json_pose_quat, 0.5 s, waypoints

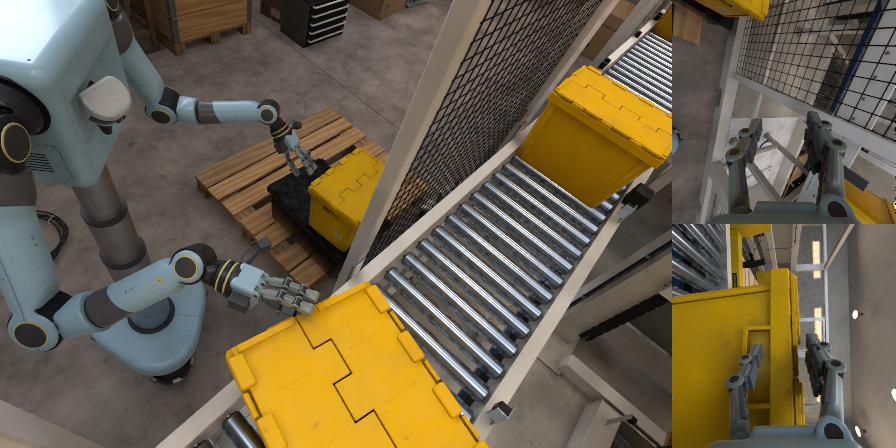R 572 -430 1392, 94 -34 -1, 1 0 100, 56. L 582 209 1077, 60 -34 -72, 67 -28 69, 56. Camera 489 -727 2077, 16 58 -80, 98 -1 19
{"right": {"position": [0.572, -0.430, 1.392], "rotation": [0.575, 0.581, 0.410, 0.404], "gripper": 0.056}, "left": {"position": [0.582, 0.209, 1.077], "rotation": [0.329, 0.782, 0.501, 0.171], "gripper": 0.056}}

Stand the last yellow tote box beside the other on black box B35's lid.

{"right": {"position": [0.573, -0.432, 1.392]}, "left": {"position": [0.582, 0.210, 1.077]}}
